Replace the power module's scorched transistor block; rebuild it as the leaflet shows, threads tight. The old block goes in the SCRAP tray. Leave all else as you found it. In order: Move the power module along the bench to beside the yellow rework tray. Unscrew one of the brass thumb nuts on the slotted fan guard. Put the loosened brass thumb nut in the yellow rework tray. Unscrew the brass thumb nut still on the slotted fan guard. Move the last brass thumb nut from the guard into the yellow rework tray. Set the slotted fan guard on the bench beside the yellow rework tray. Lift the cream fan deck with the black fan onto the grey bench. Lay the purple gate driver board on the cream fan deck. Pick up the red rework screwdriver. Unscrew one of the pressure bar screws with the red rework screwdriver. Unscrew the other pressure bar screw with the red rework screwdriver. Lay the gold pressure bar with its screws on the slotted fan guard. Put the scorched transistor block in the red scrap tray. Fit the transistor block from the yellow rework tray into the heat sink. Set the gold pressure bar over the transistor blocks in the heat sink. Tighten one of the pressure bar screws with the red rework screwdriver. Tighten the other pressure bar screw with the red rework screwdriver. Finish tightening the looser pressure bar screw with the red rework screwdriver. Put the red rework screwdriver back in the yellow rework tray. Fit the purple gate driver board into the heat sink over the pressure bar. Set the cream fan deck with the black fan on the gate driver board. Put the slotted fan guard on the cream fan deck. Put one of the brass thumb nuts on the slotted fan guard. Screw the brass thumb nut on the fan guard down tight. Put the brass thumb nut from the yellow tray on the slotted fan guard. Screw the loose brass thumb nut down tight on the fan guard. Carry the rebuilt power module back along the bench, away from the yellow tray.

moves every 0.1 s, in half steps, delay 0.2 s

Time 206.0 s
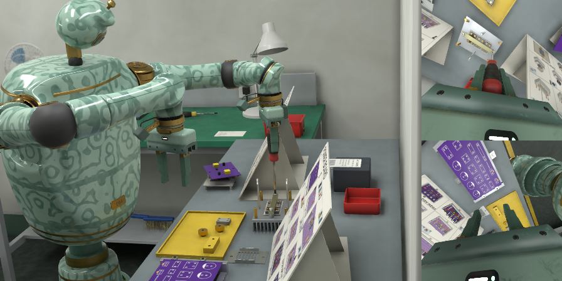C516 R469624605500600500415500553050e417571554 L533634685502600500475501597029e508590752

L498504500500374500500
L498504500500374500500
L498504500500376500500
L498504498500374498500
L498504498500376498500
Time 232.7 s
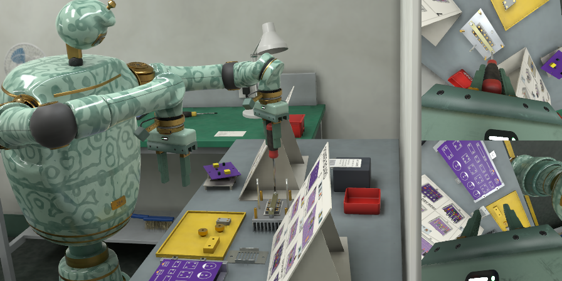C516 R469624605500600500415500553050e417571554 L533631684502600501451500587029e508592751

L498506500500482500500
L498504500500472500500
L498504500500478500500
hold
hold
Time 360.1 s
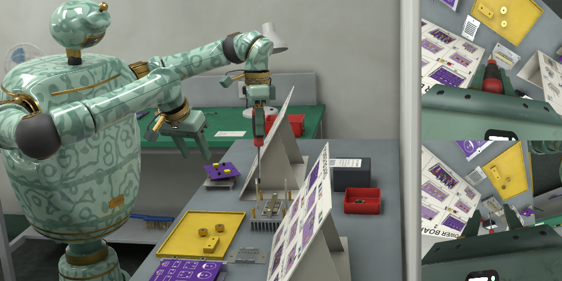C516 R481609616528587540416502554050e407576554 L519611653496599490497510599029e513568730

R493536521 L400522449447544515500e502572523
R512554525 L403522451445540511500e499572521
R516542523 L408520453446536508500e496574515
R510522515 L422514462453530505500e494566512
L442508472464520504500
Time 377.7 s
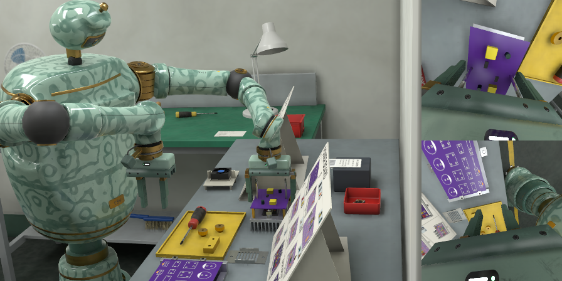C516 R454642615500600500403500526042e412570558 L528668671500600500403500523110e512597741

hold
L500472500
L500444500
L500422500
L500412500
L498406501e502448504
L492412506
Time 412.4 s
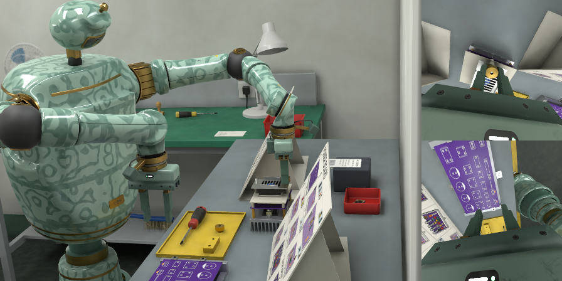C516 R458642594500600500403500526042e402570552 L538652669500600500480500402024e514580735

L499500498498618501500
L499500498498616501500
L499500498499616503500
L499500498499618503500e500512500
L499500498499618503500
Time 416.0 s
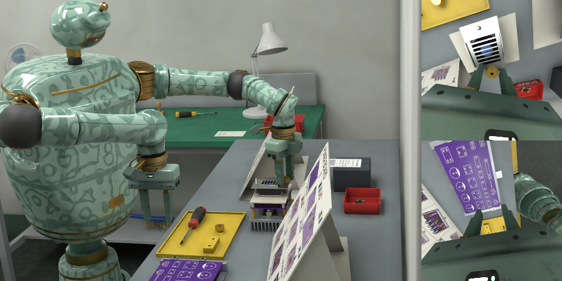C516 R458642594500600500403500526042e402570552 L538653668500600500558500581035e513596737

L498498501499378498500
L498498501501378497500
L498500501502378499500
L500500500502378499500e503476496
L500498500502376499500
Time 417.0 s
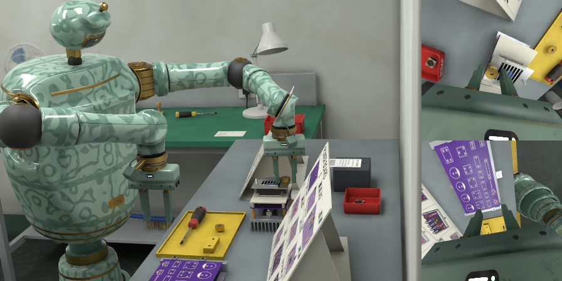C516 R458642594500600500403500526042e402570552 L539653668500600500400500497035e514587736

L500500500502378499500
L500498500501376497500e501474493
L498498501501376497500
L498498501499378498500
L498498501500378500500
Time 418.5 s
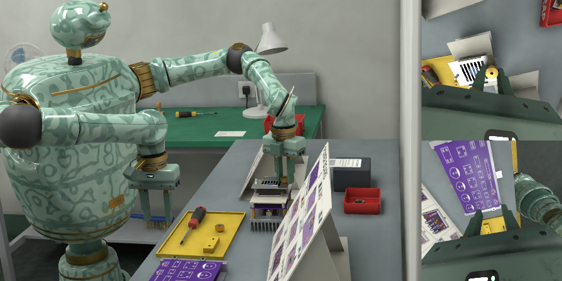C516 R458642594500600500403500526042e402570552 L538653669500600500579500438025e514576733

L500500500498610501500
L500500500498622501500e501518506
L500500500498622501500
L499500498499622503500
L499500498499622503500
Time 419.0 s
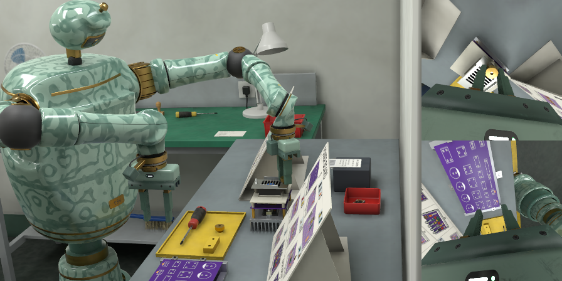C516 R458642594500600500403500526042e402570552 L538653669500600500522500403025e514579735

L499500498499624503500
L500500500498624501500
L499500498498624501500
L499500498498622501500e499514503
L499500498499622503500
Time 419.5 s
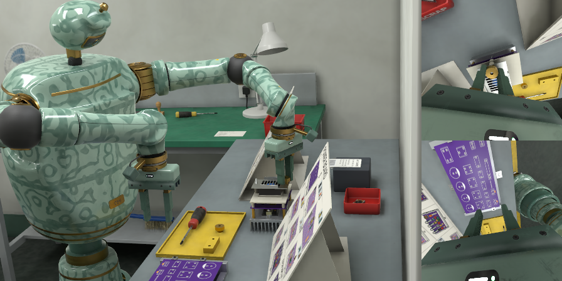C516 R458642594500600500403500526042e402570552 L539653669500600500422500437025e514585736

L499500498499624503500
L499500498497624504500
L499500498497624504500
L497500499499622503500
L497500499499622503500
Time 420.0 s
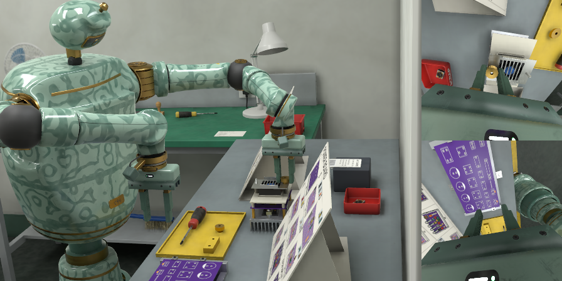C516 R458642594500600500403500526042e402570552 L539653669501600500409500542024e514589737

L497500499499622503500
L497500499499622503500e499512498
L497500499501624502500
L497500499501624502500
L498500501499622503500
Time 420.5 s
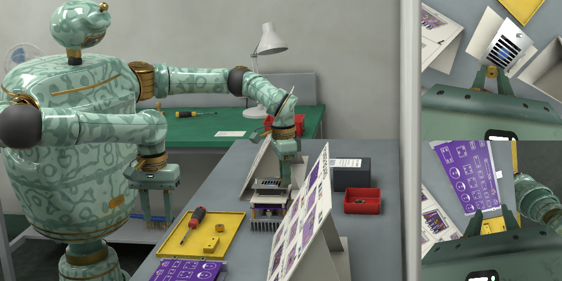C516 R458642594500600500403500526042e402570552 L539653669500600500497500600024e513594737

L498500501499622503500
L498500501499624503500
L499500498499624503500
L499500498499622503500
L499500498498596501500
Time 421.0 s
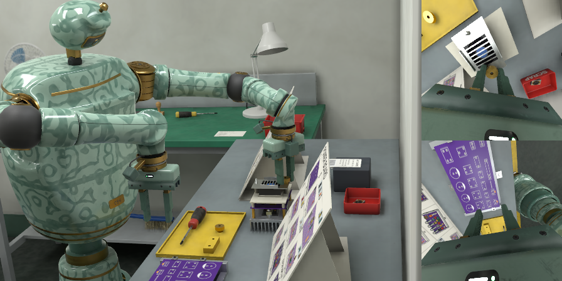C516 R458642594500600500403500526042e401570552 L539653669500600500589500546024e513599737

L498500501498550501500
hold
hold
hold
L500500500499500503511
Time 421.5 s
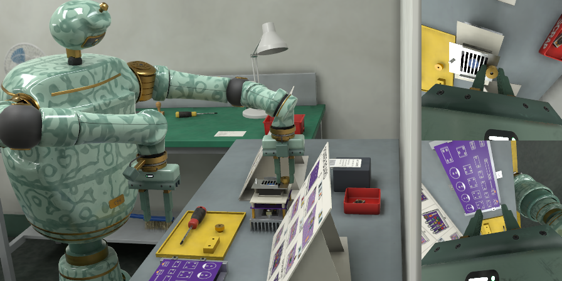C516 R458642594500600500403500526042e402570552 L539653669501600500598499482024e512602736

hold
hold
hold
L498498501500472500500
L498498501501426497500
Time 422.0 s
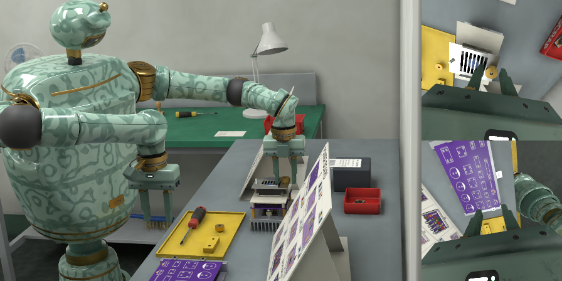C516 R458642594500600500403500526042e402570552 L539653668500600500598500482035e512602736

L498498501501390497500
L498500501502378499500e505474502
L500498500502378499500
L500498500501378497500
L498498501501378497500
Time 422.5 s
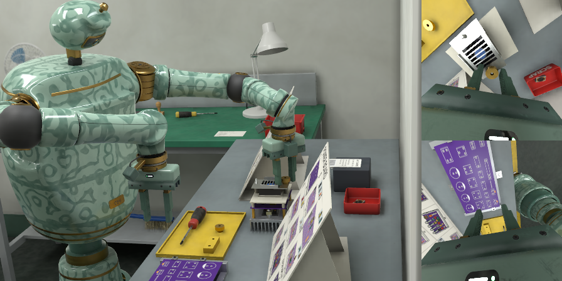C516 R458642594500600500403500526042e402570552 L539653669500600500582500557035e513599737

L498498501499376498500
L500498500500378500500
L500498500502378499500
L498500501502378499500
L498500501501378497500
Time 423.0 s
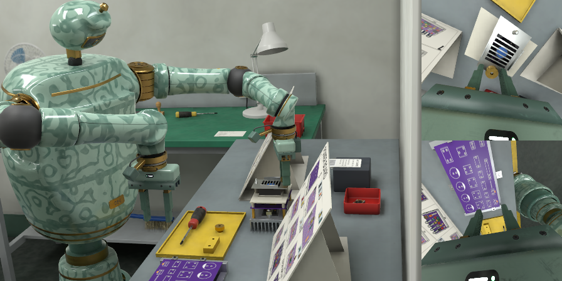C516 R458642594500600500403500526042e402570552 L539653668500600500486500599035e514594737

L498498501501376497500
L500498500502376499500
L500498500500378500500e502476495
L500500500500378500500
L498498501501378497500
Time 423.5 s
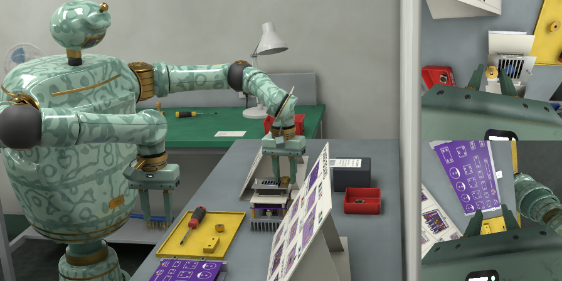C516 R458642594500600500403500526042e402570552 L539653668500600500405500531035e514590736

L498500501502378499500
L498498501502378499500
L500498500502376499500
L497498499501378497500
L498498501499378498500
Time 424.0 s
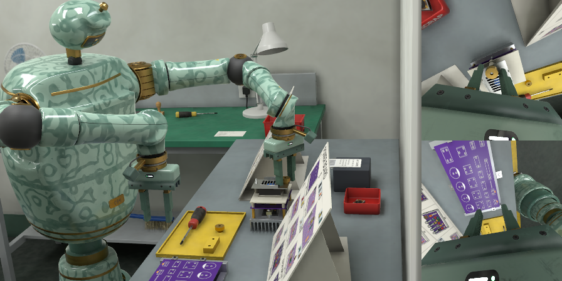C516 R458642594500600500403500526042e402570552 L539653669500600500430500429035e514585736

L500498500499378498500e500474496
L500500500500376500500
L500498500502376499500
L498498501502378499500
L498498501502404499500
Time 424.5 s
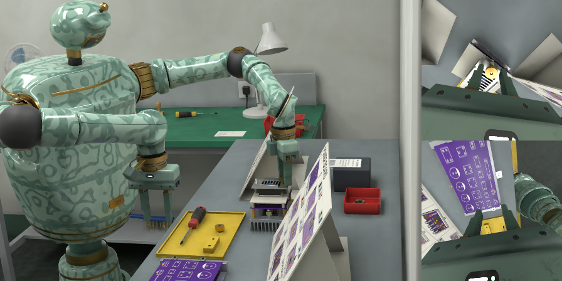C516 R458642594500600500403500526042e402570552 L539653668500600500533500406035e514579734

L498498501499452498500
L500498500499486498465
hold
hold
L500498500500502500500
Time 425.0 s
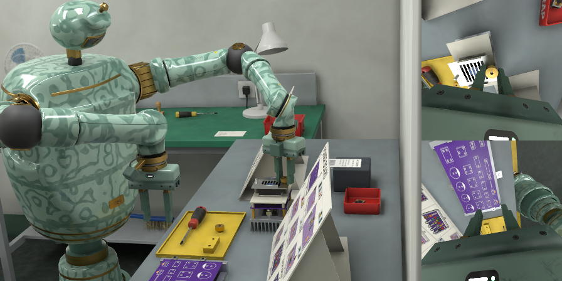C516 R458642594500600500403500526042e402570552 L539653668500600500578500437025e514576733

L500500500500528500500
L500500500498574501500
L500500500499608503500
L500500500499622503500
L500500500498624501500
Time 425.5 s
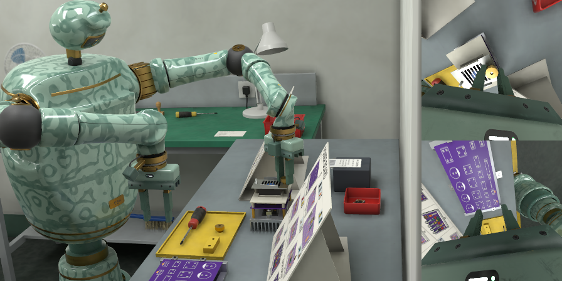C516 R458642594500600500403500526042e402570552 L538653669500600500552500415025e514577734

L500500500498624501500
L500500500498622501500e500516504
L500500500499622503500
L499500498499622503500
L499500498499624503500
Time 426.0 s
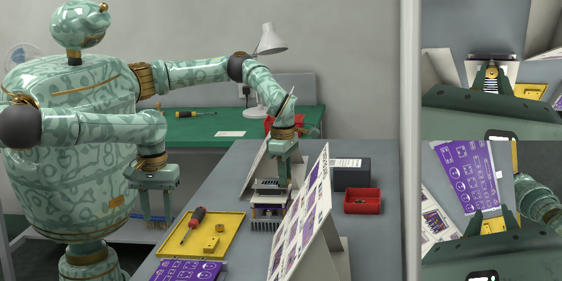C516 R458642594500600500403500526042e402570552 L539653669500600500447500415025e514583735

L499500498498624501500
L499500498497622504500
L499500498497622504500
L499500498499624503500e498512501
L497500499499624503500
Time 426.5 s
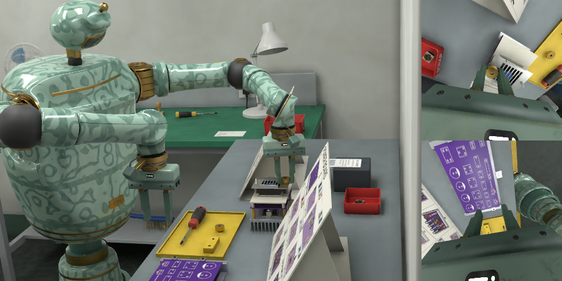C516 R458642594500600500403500526042e402570552 L539653669500600500400500510025e514588736

L497500499499622503500
L497500499499622503500
L497500499499624503500
L497500499499624503500
L497500499499624503500
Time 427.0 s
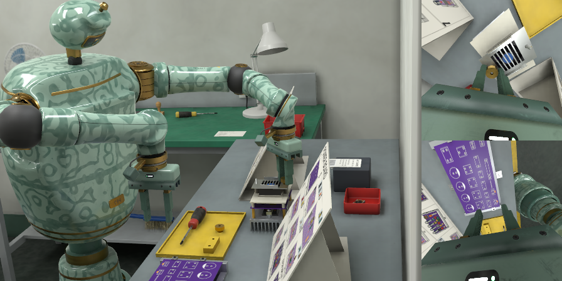C516 R458642594500600500403500526042e402570552 L539653669500600500465500594025e514592737

L497500499499622503500
L497500499499622503500
L497500499498622501500e498512501
L498500501498624501500
L498500501499622503500
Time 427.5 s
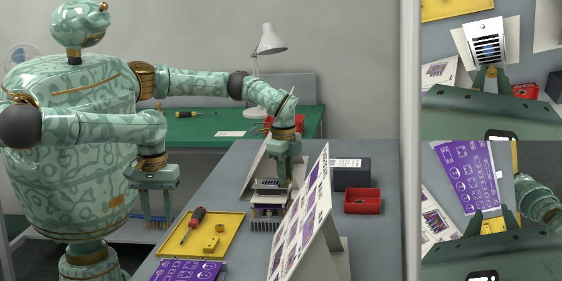C516 R458642594500600500403500526042e402570552 L539653668500600501568499573025e513597736

L498500501499622503500
L498500501499596503500
L498500501499550503500
hold
hold
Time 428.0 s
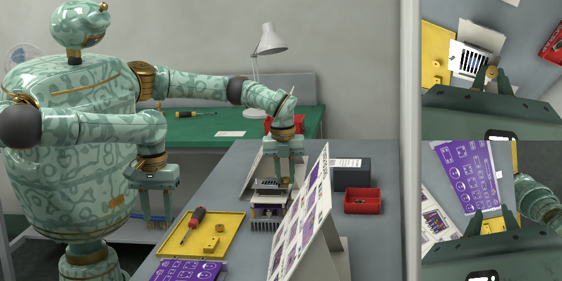C516 R458642594500600500403500526042e402570552 L539653668501600500599499484025e512601737

hold
hold
L498500501501500502510
hold
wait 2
L500498500500492500500
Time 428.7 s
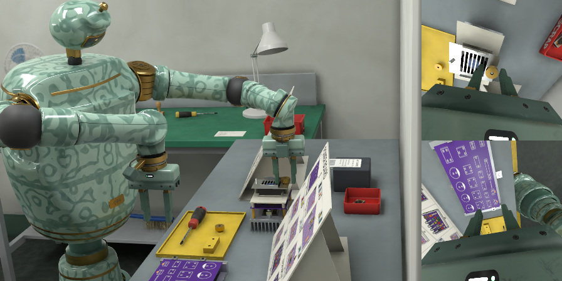C516 R458642594500600500403500526042e402570552 L539653668500600500598500482034e512602736

L500498500500452500500
L498498501500408500500
L498498501502386499500
L498498501501382497500
L500500500501382497500
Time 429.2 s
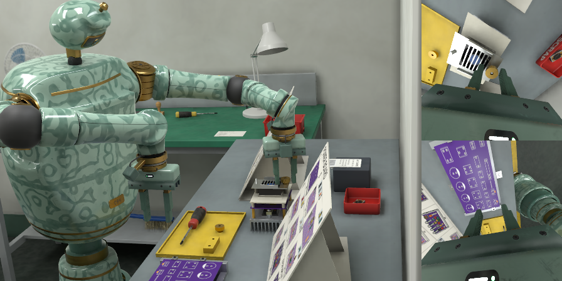C516 R458642594500600500403500526042e402570552 L539653668500600500599500515034e512600737

L500498500501382497500
L500498500502382499500
L498498501499382498500
L498500501499382498500
L498500501502382499500e504476498
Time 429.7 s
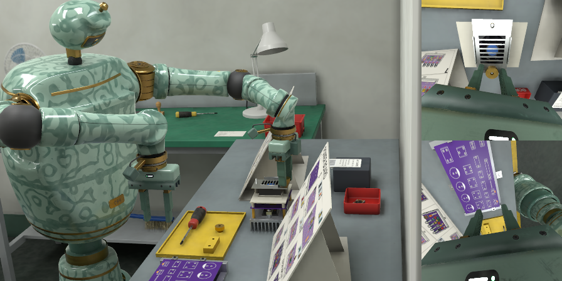C516 R458642594500600500403500526042e402570552 L539653668500600500534500594034e513596736

L500498500502382499500
L500498500502382499500
L498498501502380499500
L498498501501382497500
L500498500501382497500
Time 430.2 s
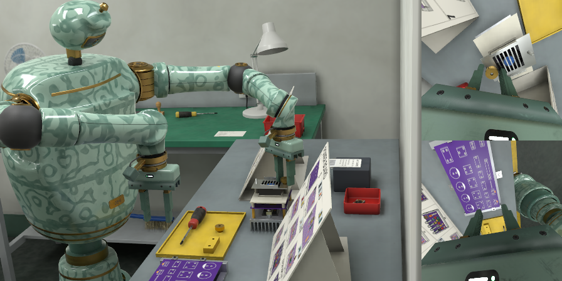C516 R458642594500600500403500526042e402570552 L539653668500600500434500575034e514591736

L500500500500382500500
L500498500500382500500
L498498501501382497500
L498498501501382497500
L498498501500382500500e501478497
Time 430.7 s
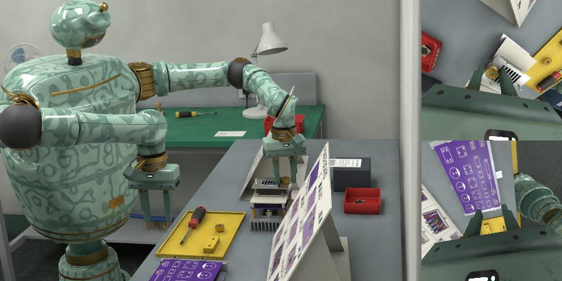C516 R458642594500600500403500526042e402570552 L539653668500600500403500478034e514587736

L498500501500382500500
L500498500502390499500
L500498500500430500500
L500498500500472500465
hold
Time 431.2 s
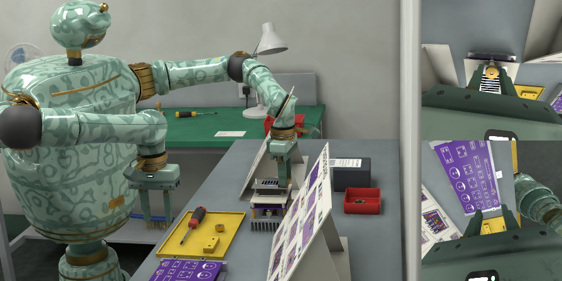C516 R458642594500600500403500526042e402570552 L539653669500600500471500404034e514582735

hold
hold
L498500501500510500500
L498500501500550500500
L498500501498594501500
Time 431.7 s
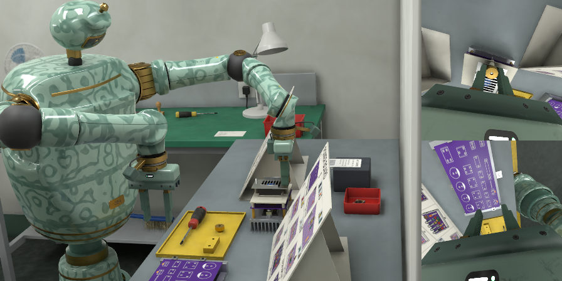C516 R458642594500600500403500526042e402570552 L539653668500600500483500401024e514582735

L498500501498618501500
L498500501498624501500e499514503
L498500501499624503500
L498500501499622503500
L498500501499622503500
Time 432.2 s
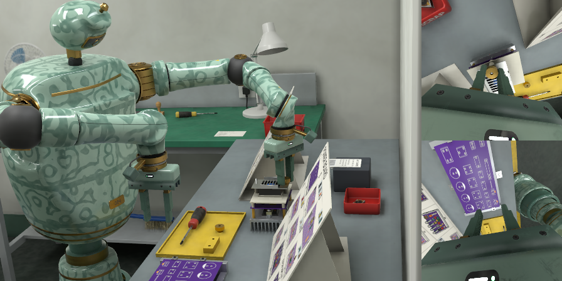C516 R458642594500600500403500526042e401570552 L539653668501600500418501442024e514585736

L498500501499622503500
L498500501499624503500
L498500501499624503500
L498500501499622503500
L498500501501622502500
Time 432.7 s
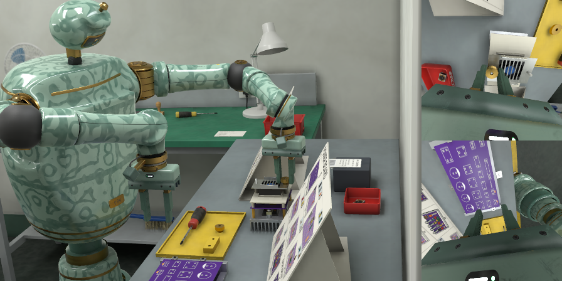C516 R458642594500600500403500526042e402570552 L539653668501600500412501548024e514590737

L498500501501622502500
L498500501501614502500e499510498
L498500501501574502500
L498500501501530502500
hold
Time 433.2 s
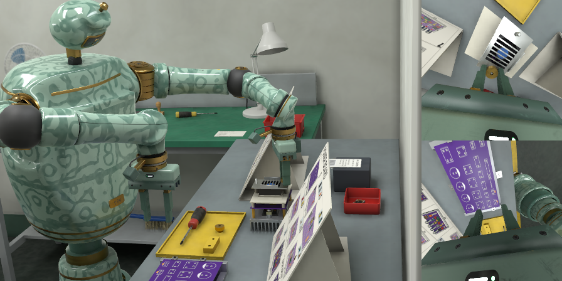C516 R458642594500600500403500526042e402570552 L539653668500600500501500600024e513595737

hold
L498500501500524500500
L498500501500544500500
L498500501500552500500
L498500501500552500500
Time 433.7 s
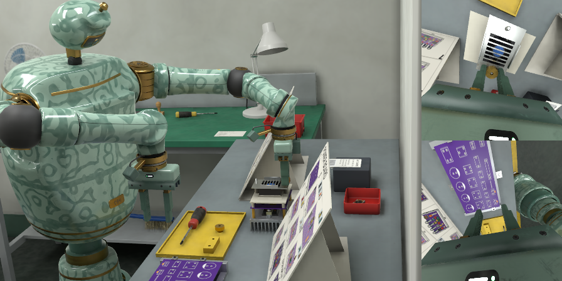C516 R458642594500600500403500526042e402570552 L539653668500600500519500598024e513595737

L500500500500554500500
L500500500500550500500
L501500502500532500500
hold
hold
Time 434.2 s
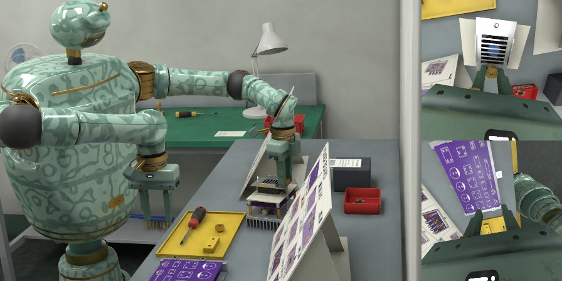C516 R458642594500600500403500526042e402570552 L538653668500600500560500580025e513597737

hold
L500500500500502500515
hold
hold
L498498501
